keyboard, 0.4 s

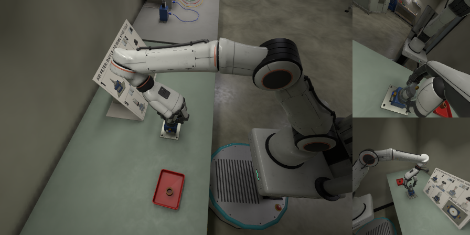R -14 611 389, 1 100 0, 94 -1 -34, 44, tips 11 34 176, 35 97 178, 10 101 178, -15 61 79, -31 59 72. Base. Camera 722, 1 85 53, 100 -1 0

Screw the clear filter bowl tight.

> r4 q3 z32 thumb 8 -17 1 index -1 19 0 middle -1 16 0 ring 0 -2 5 little 0 -2 5
